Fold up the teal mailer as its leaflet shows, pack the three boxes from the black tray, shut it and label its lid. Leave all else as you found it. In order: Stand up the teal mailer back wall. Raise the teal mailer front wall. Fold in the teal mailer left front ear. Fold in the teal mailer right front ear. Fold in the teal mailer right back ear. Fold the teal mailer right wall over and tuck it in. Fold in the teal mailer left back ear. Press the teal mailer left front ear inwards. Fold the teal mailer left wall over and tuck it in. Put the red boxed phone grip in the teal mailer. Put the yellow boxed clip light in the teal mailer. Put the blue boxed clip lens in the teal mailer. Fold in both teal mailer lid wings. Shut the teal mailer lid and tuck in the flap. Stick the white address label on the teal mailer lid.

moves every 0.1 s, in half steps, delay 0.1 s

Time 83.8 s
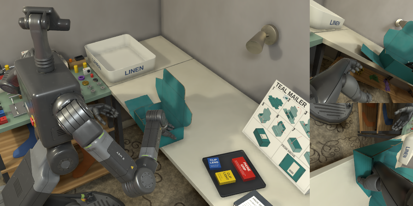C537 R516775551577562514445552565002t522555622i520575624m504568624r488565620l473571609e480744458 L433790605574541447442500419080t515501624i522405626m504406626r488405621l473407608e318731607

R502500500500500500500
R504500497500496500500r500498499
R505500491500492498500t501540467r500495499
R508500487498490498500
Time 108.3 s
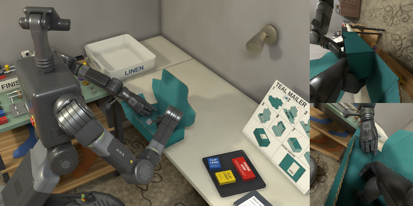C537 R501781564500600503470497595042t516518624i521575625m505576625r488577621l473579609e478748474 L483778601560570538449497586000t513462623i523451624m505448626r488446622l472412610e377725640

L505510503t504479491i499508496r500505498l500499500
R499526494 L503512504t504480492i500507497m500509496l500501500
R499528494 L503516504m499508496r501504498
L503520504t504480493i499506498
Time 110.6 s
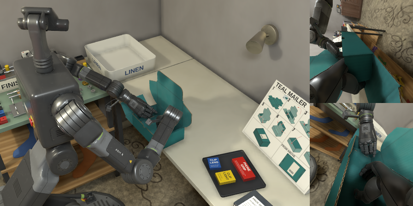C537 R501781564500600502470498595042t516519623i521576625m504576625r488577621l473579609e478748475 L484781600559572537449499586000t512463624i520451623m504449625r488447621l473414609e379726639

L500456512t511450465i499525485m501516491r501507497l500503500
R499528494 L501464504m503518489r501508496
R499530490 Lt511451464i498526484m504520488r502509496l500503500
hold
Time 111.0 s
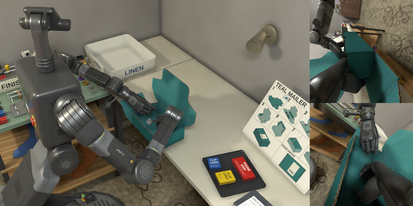C537 R501780565499600504470496595042t516517624i522574625m505575625r488577621l473579609e478748474 L483777601560571538449497586000t513461624i521451624m503447626r487445622l473418609e377724641

R501530492 L505488505l500502500
Lt510452465l500502500
hold
Ll500502500
hold
Ll500503500
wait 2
L505494503500500498500t504472486i499514493m501511494r500505498
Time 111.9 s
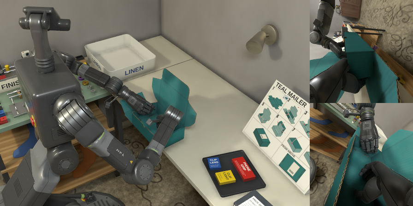C537 R501780565499600504470496595042t516517624i522575625m505575625r488577621l473579609e477748474 L483776601560570538449497586000t513461623i521451624m504447626r488445622l472423609e377724641

L502498500500500500500t500500501i500501500m500501500r500501500l500499500
Lt500501500i500499500m500499500r500499500l500497500
L504490499t500501500i501498500m500498500r500498500l500496500
Rt499498501i500501500m499501500 L500470500t500500499i500498500m500497500r500497500l500496500
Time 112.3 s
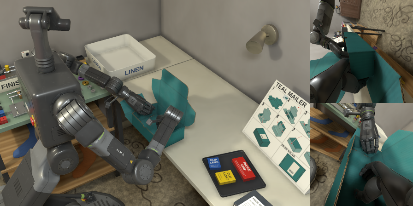C537 R501781564499600503470497595042t516519624i521576625m505576625r488577621l473579609e477748474 L483777601560570537450497586001t513464625i520450624m503447627r488445622l472423609e377724641

R499526496t498497501 L499444504t500501499i500498500m500497500r500496500l500497500
L497432508498498502500t501507499i500490500m500490499r500492500l500492500
R499528494t498496501 L499458506t501511500i500486500m501488499r500490500l500490499
Lt501508501i500488501l500493499
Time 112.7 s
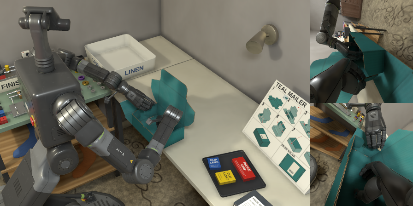C537 R501781564500600502470499595042t516519624i521576625m504576625r488577621l473579609e478748474 L482768602560570538449497586007t513466624i521445624m503442626r488440622l472417610e376720643

Ri499501500 Lt501504501i500493501l500499500
Rt497495501 L504500499m500499500l500502500
Rt497495502i499502500m500502500 L499480504498498502500
L492452513497498507500l500503500
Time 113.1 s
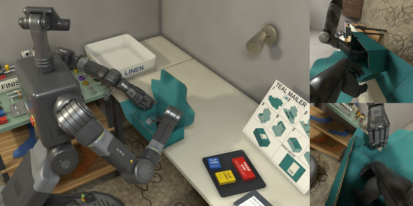C537 R501781564500600501470499595042t516519624i521576625m504576625r488577621l473579609e478748474 L482766602559571538449497586026t514474624i521433625m504432625r488433622l472411609e376719644

Rt497494502 L483444523492492513500l500503500
Ri501500500m500499500 L476458530485486524500l500504500
Rt497493501i501499500 L473478534480482531500l500505500
L473488534479482533500l500505500
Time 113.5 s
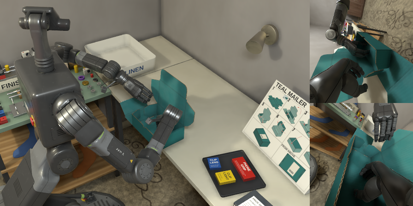C537 R501781564500600501470499595044t516518625i520578625m504578625r488577621l473579609e478748475 L479758605554576537446498584026t515474624i521433625m504432625r488432622l472415609e375711647

Rt497493500 L473496534479482533500l500505500
L473498534480482531500l500504500
L473500534480482531500l500504500
Rt496493500 L473498534480482531500l500504500
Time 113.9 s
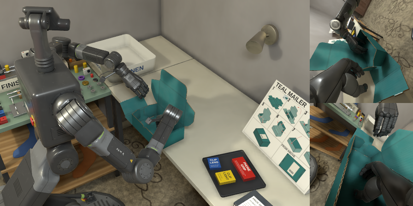C537 R501781565500600501470499595044t515518625i521577625m504577625r488577621l473579609e478748475 L471757612529591530436496576026t515474624i521433625m504432625r488432622l472422609e373706649

L473498534481482533500l500505500
L473498536481480533500l500505500
Rt496492501 L473500536479480533500l500504500
L473502534480482531500
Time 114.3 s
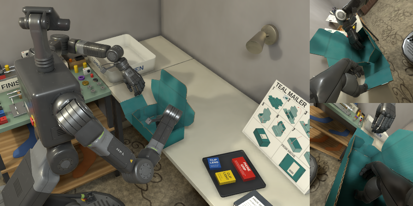C537 R501781565500600501470499595044t515518624i521577625m504577625r488577621l473579609e478748475 L464756619506598519428491569026t515474624i521433625m504432625r488432622l472427609e372703650

L481500525485486524500
hold
L502500502
hold
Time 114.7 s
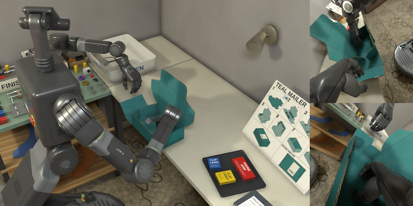C537 R501781565500600501470499595044t515517624i521577625m504577625r488577621l473579609e478748475 L459757623489599509423486563026t515474624i521433625m504432625r488432622l472429609e373701650

hold
R503528492t496491501
Lt504498500i500497500m500496500r499496499l500497500
Lt519481497i500482500m500483500r500483500l503493501
Lt521460484i500476501m500478502r500476502l503483498
Lt515453470i501475500m500475502r500476500l500479496
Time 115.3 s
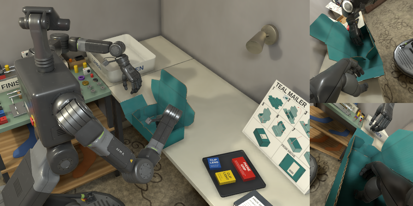C537 R501781565500600501470499595044t515517625i521577625m504577625r488577621l473579609e478748475 L459757623489599509423486563027t521470624i521428626m504427626r487427622l472426609e373702650

Lt506461465i502476496m500475499r498476497l496480495
Li503476494m501475497r497476494l493481493
Rt496491500 Li503476492m501475494r497476492l493482491
Lt503497495i502478489m500475491r498477490l495484490
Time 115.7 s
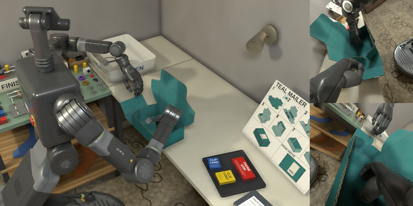C537 R501781565500600501470499595044t515517625i521577625m504577625r488577621l473579609e478748475 L459757623489599509423486563010t537419590i523395623m504394626r486394620l470401604e373702650

Lt510498494i502485491m500476489r498478487l496487490
Lt513496490i501488491m500479488r499482488l496489490
Lt511496489i501487489m500485490r499487490l497491490
Lt507496490i501488489m500489492r499491493
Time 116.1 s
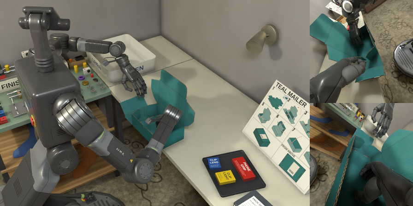C537 R501781565500600501470499595045t515517624i521577625m504577625r488577621l473579609e478748475 L459757623489599509423486563033t546415581i525371611m504363614r483366606l464382592e373702650

Lt504497493i501489489m500492495r499493494l499497496
Lt503497493i501494493m500494496l499497496
L502514502m500494496
L501554506498500498500
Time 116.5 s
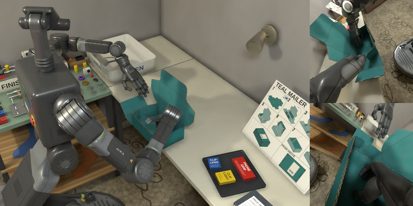C537 R501781565500600501470499595045t515517624i521577625m504577625r488577621l473579609e478748475 L459757623489599509423486563042t554411570i526358598m504350605r482355598l462378587e373702650

L501590506495500497500m500498498
L504598497l499498497
L509578480500496498500e511526492
L511540454503490504500
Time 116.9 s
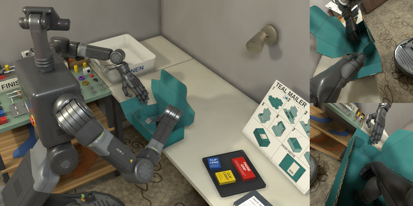C537 R501781565500600501470499595045t515517624i521577625m504577625r488577621l473579609e478748475 L459770624491599507423489563043t555410567i527357597m504347602r482355597l462378586e372707648

L514510433505482507500
Rt496492501 L517492423507476509500
L519490422508472511500
Rt496492501 L524488428508468511500
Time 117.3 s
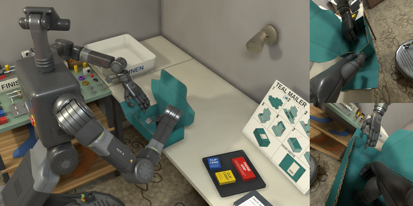C537 R501781565500600501470499595045t515517624i521577625m504577625r488577621l473579609e478748475 L461775613486599508418484555043t555410567i527357597m504347602r482355597l462378587e377709648

L529488435506462511500m500500499
L532490443503460510500
L535494448501458506500m501499498
L536496456501460504500m501498497
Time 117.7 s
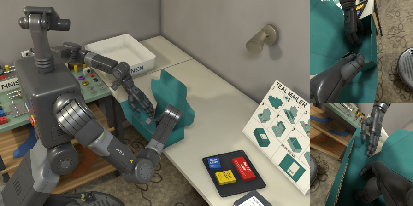C537 R501781565500600501470499595044t515517624i521577625m504577625r488577621l473579609e478748475 L465773600477597508409476533042t555409568i527357597m504348603r482355597l462378587e388713645

L537498462500462502500m501497497
L534498471500468502500m500499500
L529500478500474500500m500501502r500498497
L519500489500486500500m499502502r500496495
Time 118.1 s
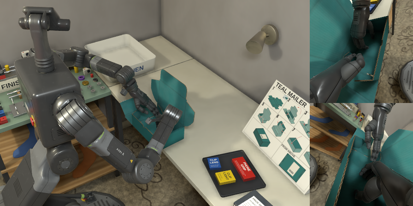C537 R501781565500600501470499595044t515517624i521577625m504577625r488577621l473579609e478748475 L471772593474597502404474509044t555409568i527357597m505345600r482357599l462378587e397717640

L506502499500500500500m499502502r500494492
Rt497492500 L486500516500518500500r499492490
Rt498492500 L472500528500534500500m500499500r499492489
L465500539500542500500r498495493
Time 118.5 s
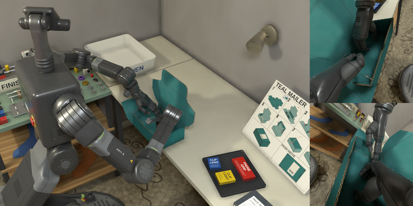C537 R501781565500600501470499595044t514517624i521577625m504577625r488577621l473579609e478748475 L472773592475597501404475507042t555409568i527357597m504347602r483354596l462378586e397718640

L466504545500544498500r498500500
L469506551497542494500m500501500r498507509
Rt498493501 L472508555497540492500r498507509e443472523
Rm501501500 L470510559495538491500r500508510
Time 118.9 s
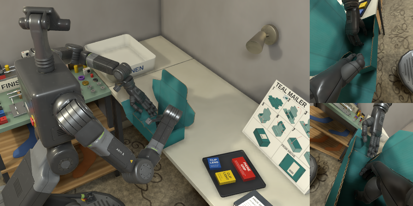C537 R501781565500600501470499595045t514517624i521577625m504576625r488577621l473579609e478748475 L465773601478597508409476533043t555410567i527357597m504347602r481352593l462378586e387714645

L474508556495532491500r501501502
L485506537497520492500r502499499
Rt498494501 Lr501497497
Rm499500500 L502500500
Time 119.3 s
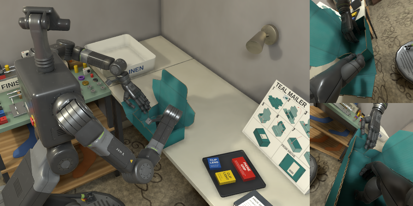C537 R501781565500600501470499595045t515517624i521577625m505577625r488577621l473579609e478748475 L460774610485598509416483552043t555409568i527357597m504347602r481357600l462377586e377709647

hold
Ri499500501
Rt499494502
L486500514498504500500
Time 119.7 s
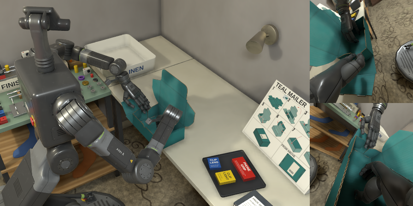C537 R501781565500600501470499595045t515517624i521577626m504577625r488577621l473579609e478748475 L460775611486599509417483553043t555410567i527357597m504347602r482355598l462377586e377709648

L464500532498508498500
L444500529
Ri501500499 L436502503
Rt498493500 L462502475503506504500
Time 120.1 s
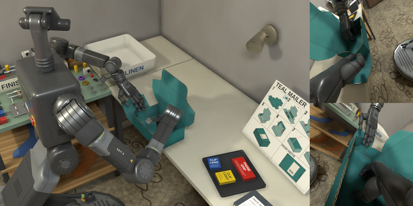C537 R501781565500600501470499595044t515517625i520577626m504577625r488577621l473579609e478748475 L452775615488599509419485556043t555409568i526356596m504347602r482355598l462377586e370707648

L506502459505520507500
L546498453508532511500i502501501
L560496457508538511500i503501501
L554490458510534511500i501500500e591508489
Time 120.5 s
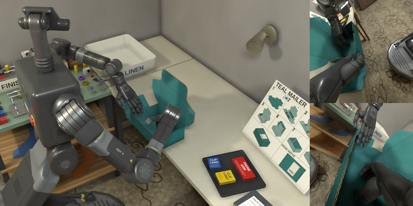C537 R501781565501600501470499595045t515517624i521577625m504577625r488577621l473579609e478748475 L453775608485598514428479566043t555409568i527357597m504347602r482355598l462377586e373708648

Rt499493501 L539488452509530509500e579502488
L521488450509520507500
L506492457507512503500i499500500
L498494472
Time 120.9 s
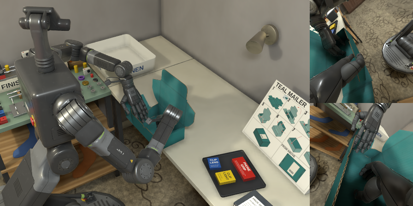C537 R501781565500600501470499595044t515517624i521577625m504577625r488577621l473579609e478748475 L460773600483596523442472576043t555409567i527357597m504347602r482355598l462377585e389710646

L498498486500502502500
L502500512498498500500i503498498
L504500538493492497500i506498497
L495482545493486493500i507498497
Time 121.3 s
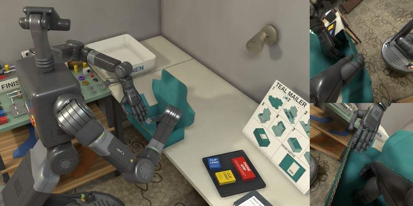C537 R501781565500600501470499595045t516517624i521577625m504577625r488577621l473579609e478748475 L459772599483596523442471576043t555409568i527356596m504347602r482355598l462377585e390710645

L485460533491480493500i501500500
Rt498493500 L469442511493476493500i497501501l500499499
L453442499493472493500
L431458498493468491500i498501501
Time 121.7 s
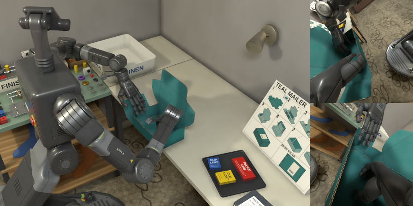C537 R501781565500600501470499595045t515517624i521577625m504577625r488577621l473579609e478748475 L455765604485598515431479569043t555410567i528356596m504347602r482355598l461376585e380706648

L410482503490462489500
L394504507490460489500l500501500
Rt498494501 L387514502492462489500
Rm501500500 L385520491492466489500
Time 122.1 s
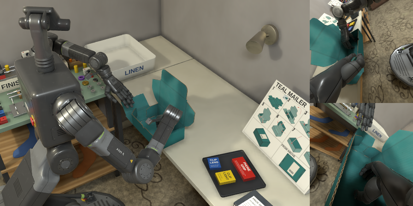C537 R501781565500600501470499595045t515517624i521577625m504577625r488577621l473579609e478748475 L437762605490599506414488550043t555409568i527357597m504347602r482355598l462377585e357700649

Rt498495502 L388524480492470487500
R501530490 L418520480495480491500
R501530492 L460510488
hold
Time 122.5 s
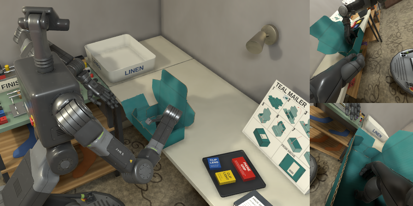C537 R501781564501600501470499595044t514518624i521577625m505577625r488577621l473579609e478748475 L418766601497600501406497535043t555410567i527357597m504347602r482355598l462377584e335687643

Ll500500501
Rm499500500
hold
R501530490t498494500 L506500499
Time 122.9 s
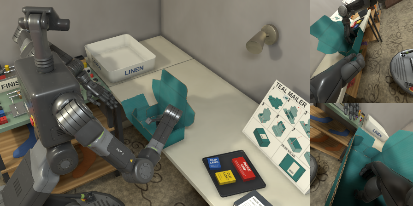C537 R501781565501600501470499595045t515517625i521577625m504577625r488577621l473579609e478748475 L418766601497600501406497535043t555409568i527357597m504347602r482355598l462377585e334686643

L525514502500502502500
R503528492 L554534510503506506500
L577550515503508508500
R503528493t499494501 L584552518503508508500e582568520
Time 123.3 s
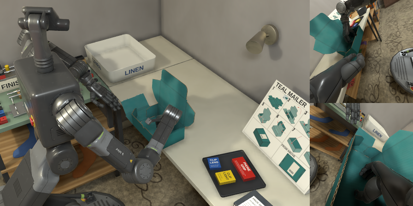C537 R501781564501600501470499595044t514518624i521577625m504577625r488577621l473579609e478748475 L423770602495600502407494537043t555409568i527357597m504347602r482355598l462377585e338691644

Rt499494501 L578540521503510508500
L574524525503516506500
L575508527505524507500
Ri499500501 L576496525505530509500
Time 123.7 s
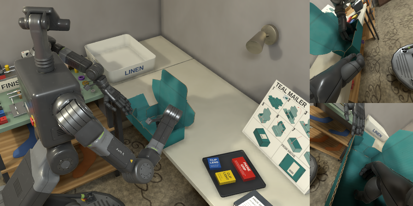C537 R501781565500600501470499595045t515517624i521577625m504577625r488577621l473579609e478748475 L438777607490599504411489545043t555409567i527357597m504347602r482355598l462377585e354702648

L577488513508534511500
L577488499508538511500
L573488485509540509500
Rt499495501i500501500 L568490478509540509500m500499500
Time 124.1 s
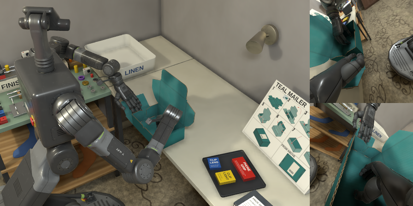C537 R501781565500600502470499595045t515517624i521576626m504577625r488577621l473579609e478748475 L452775609485598512425481564043t555409568i527357597m504347602r482355598l462377585e370706649

L552488466509534509500
L537488452509528509500i500498498
L519488449507518507500i500497497
L505492455505510503500e533496493
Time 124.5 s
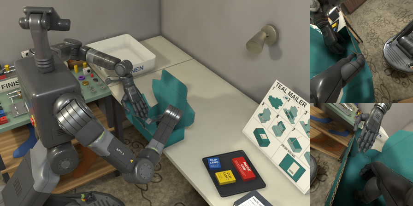C537 R501781565500600501470499595045t515517624i521577626m504577625r488577621l473579609e478748475 L460773603483596521442473577043t555410567i526357597m504346602r482355598l462377585e387708646

L498494472502504502500i502498498
Li503500500
L501502508498498500500i507500499
Ri500501499 L504504530495496497500i510500499
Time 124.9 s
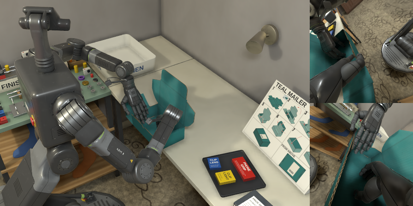C537 R501781565500600501470499595045t515517624i521576626m504577625r488577621l473579609e478748475 L460772599483596523444471577043t555409568i524356597m504346602r482355598l462377585e392708646

L500494540493490495500i511501499
Rt498495501 L491478538493484495500i507502501
L483460519495482495500i500502502
Ri500500501 L480448501495482497500i492500502
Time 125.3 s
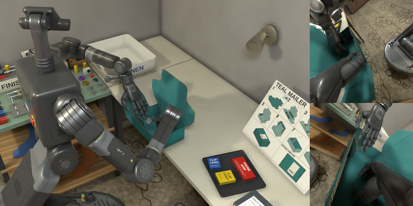C537 R501781565500600501470499595045t516517624i521577625m504577625r488577621l473579609e478748475 L459770605484597518437476574043t555410567i535358597m504346602r482355598l462377585e386707647

L469442496495480497500i485500501
L454446503495476495500i485499499
Ri500499500 L431464510493470491500i497499499
L408488509490466489500i505499499
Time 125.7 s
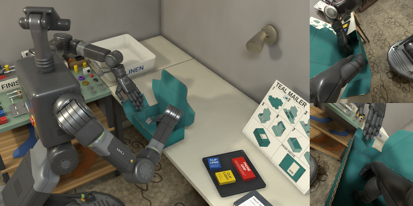C537 R501781565500600501470499595045t516517624i521578626m504577625r488577621l473579609e478748475 L452760605486598513426481564043t555409568i519357597m504346602r482355598l462377585e376702650

L396508505490464489500i507500500
L391520498492466489500i504500500
Ri500499500 L393528489492470489500
L396536481492474489500i501500500
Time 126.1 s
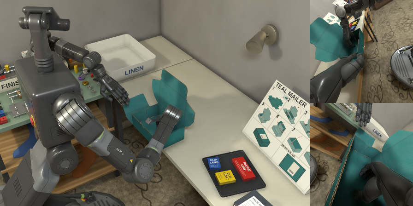C537 R501781565500600501470499595045t515517624i521577626m504577625r488577621l473579609e478748475 L431761605492600505412491546043t555409568i526356597m504346602r482355598l462377585e350695648

L424530481495482493500
Rt499495501 L464514489497492496500
hold
hold
